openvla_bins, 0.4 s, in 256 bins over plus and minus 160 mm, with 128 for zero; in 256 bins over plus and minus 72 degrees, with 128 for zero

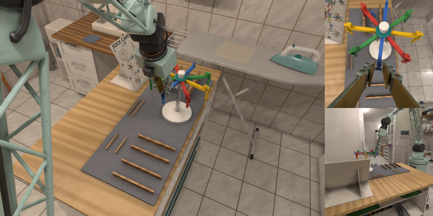R 7 -77 934, 15 45 88, 82 44 -37, 26. Base. Camera 1726, 3 -70 -72

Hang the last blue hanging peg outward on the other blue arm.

128 122 124 128 128 127 39 128 128 128
